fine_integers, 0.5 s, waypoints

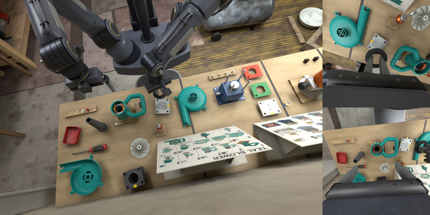R 380 -223 336, 1 -1 -100, 0 100 -1, 110. L 366 13 193, 0 -1 -100, 29 -96 1, 17. Base. Camera 713 30 888, -36 -3 -93, 18 98 -10
38043,-22349,33650,50,31341,-90,11000,36642,1269,19325,30987,4573,-89,1745,0,0,0

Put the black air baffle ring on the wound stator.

38044,-22367,33705,67,31343,-90,11000,37135,145,19419,31030,4225,7,2100,5,72,-5
